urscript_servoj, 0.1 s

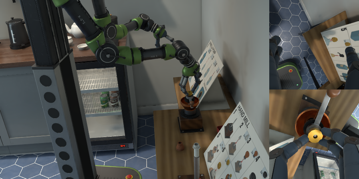R joints -26 19 68 9 -54 164, 563 28 196, -8 -6 -99, -78 -62 10, 21, tips 0 -19 143, 12 22 147, -12 15 146. L joints 64 -1 91 58 -73 79, 393 571 228, 38 18 -91, 88 -37 30, 126, tips 0 75 145, 12 -74 147, -12 -74 147. Torso joints 843. Base. Camera 670 -1432 974, -23 86 -45, 97 20 -10
servoj([-0.4516, 0.3265, 1.1877, 0.1582, -0.9369, 2.8641]) # right
rq_move(213) # right
set_thumb([0.000, -0.019, 0.143]) # right
set_index([0.012, 0.022, 0.147]) # right
set_middle([-0.012, 0.015, 0.146]) # right
servoj([1.1123, -0.0226, 1.5872, 1.0204, -1.2679, 1.3849]) # left
rq_move(0) # left
set_thumb([0.000, 0.075, 0.145]) # left
set_index([0.012, -0.074, 0.147]) # left
set_middle([-0.012, -0.074, 0.147]) # left
set_torso([0.843])
set_base([0.000, 0.000, 0.0000])

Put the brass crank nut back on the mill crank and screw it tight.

servoj([-0.4302, 0.3380, 1.1718, 0.2801, -0.9754, 2.6325]) # right
rq_move(205) # right
set_thumb([0.000, -0.022, 0.143]) # right
set_index([0.012, 0.025, 0.147]) # right
set_middle([-0.012, 0.017, 0.146]) # right
set_base([0.000, 0.000, 0.0001])
